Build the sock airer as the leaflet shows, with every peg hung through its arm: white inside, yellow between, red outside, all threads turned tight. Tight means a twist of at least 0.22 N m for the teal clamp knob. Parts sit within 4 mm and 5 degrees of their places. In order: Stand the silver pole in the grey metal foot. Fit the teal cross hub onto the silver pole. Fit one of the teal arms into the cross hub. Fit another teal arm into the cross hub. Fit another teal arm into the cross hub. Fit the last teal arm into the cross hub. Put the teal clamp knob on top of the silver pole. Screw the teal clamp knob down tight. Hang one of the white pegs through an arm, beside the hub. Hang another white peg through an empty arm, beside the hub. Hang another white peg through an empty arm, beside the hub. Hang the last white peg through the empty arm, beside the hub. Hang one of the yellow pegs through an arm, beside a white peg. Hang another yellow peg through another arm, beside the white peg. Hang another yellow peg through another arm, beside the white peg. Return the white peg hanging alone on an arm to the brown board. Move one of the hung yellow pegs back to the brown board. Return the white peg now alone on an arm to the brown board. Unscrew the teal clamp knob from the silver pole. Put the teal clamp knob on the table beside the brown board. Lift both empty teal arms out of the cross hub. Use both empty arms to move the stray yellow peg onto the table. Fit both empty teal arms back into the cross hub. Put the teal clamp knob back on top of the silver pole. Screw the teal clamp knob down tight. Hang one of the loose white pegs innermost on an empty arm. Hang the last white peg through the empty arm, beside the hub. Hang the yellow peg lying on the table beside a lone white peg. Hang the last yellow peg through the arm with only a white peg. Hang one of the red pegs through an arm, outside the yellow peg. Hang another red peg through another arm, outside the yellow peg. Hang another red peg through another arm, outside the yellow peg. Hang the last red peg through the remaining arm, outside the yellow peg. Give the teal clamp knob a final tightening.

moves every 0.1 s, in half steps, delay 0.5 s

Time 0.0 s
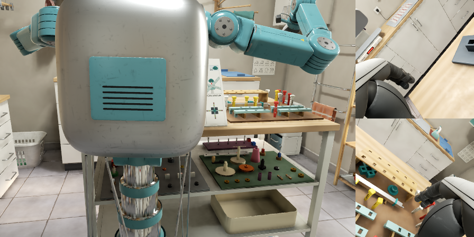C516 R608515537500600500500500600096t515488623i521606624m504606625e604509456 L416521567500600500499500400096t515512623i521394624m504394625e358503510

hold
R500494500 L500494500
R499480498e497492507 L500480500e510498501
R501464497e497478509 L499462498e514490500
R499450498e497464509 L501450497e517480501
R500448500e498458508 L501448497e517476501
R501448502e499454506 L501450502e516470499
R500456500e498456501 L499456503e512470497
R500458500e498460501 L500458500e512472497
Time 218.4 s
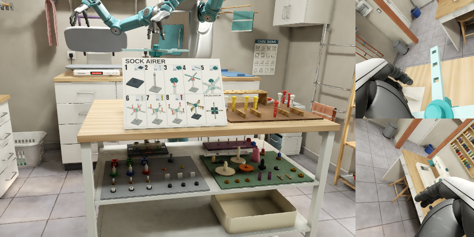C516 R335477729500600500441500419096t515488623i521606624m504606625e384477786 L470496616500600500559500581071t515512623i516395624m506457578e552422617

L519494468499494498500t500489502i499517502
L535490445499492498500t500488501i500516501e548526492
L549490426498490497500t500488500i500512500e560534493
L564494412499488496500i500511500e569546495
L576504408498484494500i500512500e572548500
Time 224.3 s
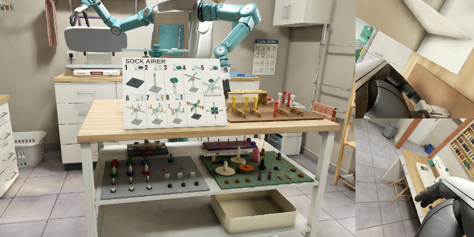C516 R335477729500600500441500419096t515488623i521606624m504606625e384477786 L559563571521598499503500600005t515468624i516440625m507456569e594465625

L433406523500512500500
L426406526502514499500
L422408528502514499500
L422408528502514499500
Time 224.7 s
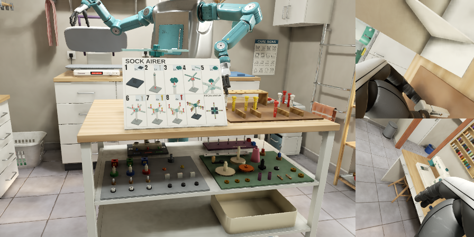C516 R335477729500600500441500419096t515488623i521606624m504606625e384477786 L558556571521598499503500600005t515468624i516440625m507456566e597463628

L422408528500512500500e476480475
L422406528501512502500e469474472
L422406528503514501500
L424408527502514499500
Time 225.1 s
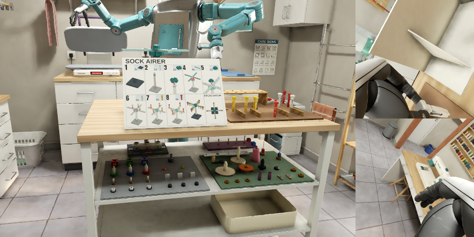C516 R335477729500600500441500419096t515488623i521606624m504606625e384477786 L546536575520598497511501599005t515468624i516440625m507455563e600460630

L422408528500514500500
L416414530500516500500
L411422533502520499500e433454468
L404434536502526499500
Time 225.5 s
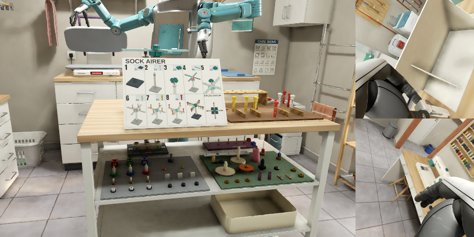C516 R335477729500600500441500419096t515488623i521606624m504606625e384476786 L529516581520598495520501598005t515468624i516440625m507455563e595456626

L397446537500532500500
L390464540500538500500
L386478542500544500500
L386496542500548500500e421484486
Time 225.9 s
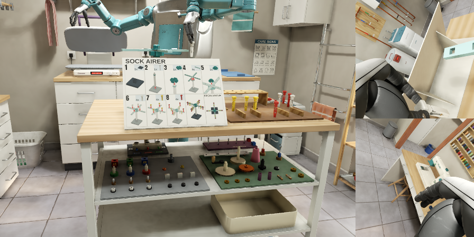C516 R335477729500600500441500419096t515488623i521606624m504606625e384476786 L513497587519598493531500595005t515468624i516440625m507455563e585450619

L388508541500548500500e423492489
L396514538500546500500e430500492
L407514533500542500500e435504496
L424512527500534500500e450506497
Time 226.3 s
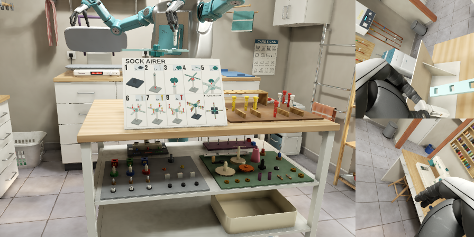C516 R335477729500600500441500419096t515488623i521606624m504606625e384477786 L491486595518598489551500586005t515468624i516440625m507455563e569441613

L441510523501526502500e457506500
L460508515499518503500e474504501
L475506509498512501500
L488504503500506500500
